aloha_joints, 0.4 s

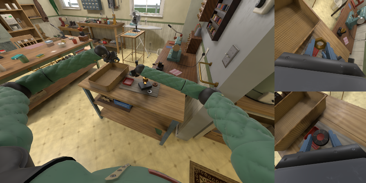R joints 66 18 -78 88 36 -53 -137, 922 163 945, 63 43 -65, 57 -82 1, 55. L joints 64 57 -62 108 -129 58 68, 901 307 1089, 73 -20 -65, 10 -91 39, 35. Torso joints 725. Base. Camera 147 15 1486, 69 9 -71, 13 -99 0
[1.124, 0.990, -1.073, 1.877, -2.251, 1.012, 1.180, 0.32, 1.159, 0.317, -1.359, 1.544, 0.621, -0.922, -2.400, 0.50, 0.725, 0.000, 0.000, 0.000]

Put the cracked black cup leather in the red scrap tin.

[1.125, 0.990, -1.074, 1.878, -2.253, 1.013, 1.181, 0.00, 1.119, 0.203, -1.388, 1.385, 0.564, -0.845, -2.387, 0.41, 0.725, 0.000, 0.000, 0.001]
